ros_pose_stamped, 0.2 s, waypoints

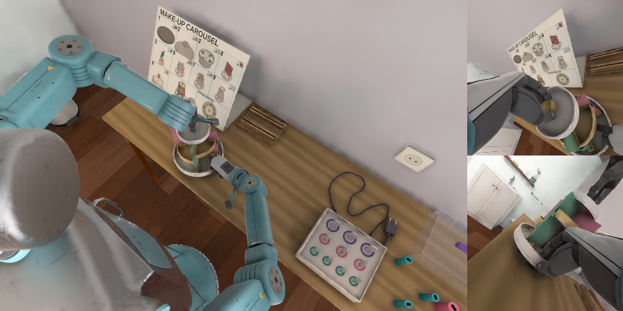R 456 66 45, 8 46 -88, 15 87 47, 1, tips 15 36 124, 23 52 125, 7 52 124. L 471 155 228, 1 -1 -100, -69 -73 0, 24, tips 15 -28 125, 24 -65 126, 6 -67 126. Base. Camera 172 -249 923, 37 29 -88, 63 -78 1
right_pose: {position: {x: 0.4564, y: 0.0660, z: 0.0447}, orientation: {x: 0.080, y: 0.967, z: 0.241, w: 0.019}}
right_gripper: {position: 0.0008}
right_thumb: {thumb_x: 0.0146, thumb_y: 0.0363, thumb_z: 0.1243}
right_index: {index_x: 0.0234, index_y: 0.0522, index_z: 0.1254}
right_middle: {middle_x: 0.0065, middle_y: 0.0521, middle_z: 0.1244}
left_pose: {position: {x: 0.4714, y: 0.1551, z: 0.2283}, orientation: {x: 0.930, y: -0.368, z: 0.004, w: 0.004}}
left_gripper: {position: 0.0237}
left_thumb: {thumb_x: 0.0153, thumb_y: -0.0276, thumb_z: 0.1246}
left_index: {index_x: 0.0240, index_y: -0.0653, index_z: 0.1257}
left_middle: {middle_x: 0.0062, middle_y: -0.0672, middle_z: 0.1257}
base: {forward: 0.0000, left: 0.0000, turn_left: 0.000}

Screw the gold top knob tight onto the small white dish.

right_pose: {position: {x: 0.4562, y: 0.0665, z: 0.0454}, orientation: {x: 0.080, y: 0.967, z: 0.242, w: 0.020}}
right_gripper: {position: 0.0000}
right_thumb: {thumb_x: 0.0148, thumb_y: 0.0472, thumb_z: 0.1209}
right_index: {index_x: 0.0226, index_y: 0.0486, index_z: 0.1241}
right_middle: {middle_x: 0.0056, middle_y: 0.0442, middle_z: 0.1200}
left_pose: {position: {x: 0.4706, y: 0.1560, z: 0.2273}, orientation: {x: 0.905, y: -0.424, z: 0.000, w: 0.002}}
left_gripper: {position: 0.0213}
left_thumb: {thumb_x: 0.0155, thumb_y: -0.0293, thumb_z: 0.1236}
left_index: {index_x: 0.0240, index_y: -0.0649, index_z: 0.1247}
left_middle: {middle_x: 0.0062, middle_y: -0.0666, middle_z: 0.1253}
base: {forward: 0.0000, left: -0.0001, turn_left: 0.000}
